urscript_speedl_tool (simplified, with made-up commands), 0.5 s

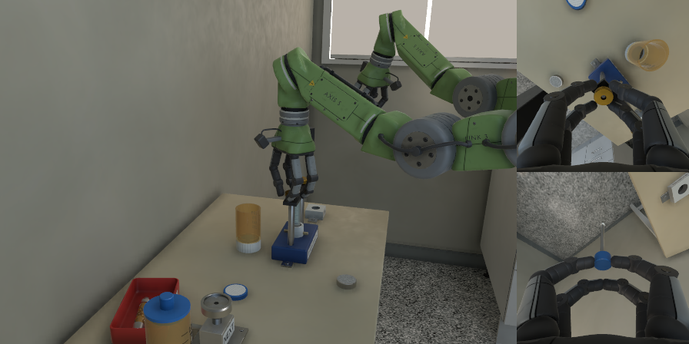R 303 269 1385, -20 94 28, -82 0 -57, 17, tips 18 -16 131, 18 17 131, -18 5 130, -18 -6 130. L 72 358 960, 0 100 2, -51 -2 86, 16, tips 19 16 146, 18 -16 147, -18 -16 146, -18 17 147. Base. Camera 519, 0 31 95, 100 0 0

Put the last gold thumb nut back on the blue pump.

right: speedl(in_tool([0.000, 0.000, 0.000, 0.00, 0.00, 0.00]), a=5)
right: rq_move(250)
right: set_thumb([0.000, 0.000, 0.000])
right: set_index([0.000, 0.000, 0.000])
right: set_middle([0.000, 0.000, 0.000])
right: set_ring([0.000, 0.000, 0.000])
left: speedl(in_tool([0.000, 0.000, 0.000, 0.00, 0.00, -2.25]), a=5)
left: rq_move(221)
left: set_thumb([0.000, 0.000, 0.000])
left: set_index([0.000, 0.000, 0.000])
left: set_middle([0.000, 0.000, 0.000])
left: set_ring([0.000, 0.000, 0.000])
set_base([0.000, 0.000, 0.000])
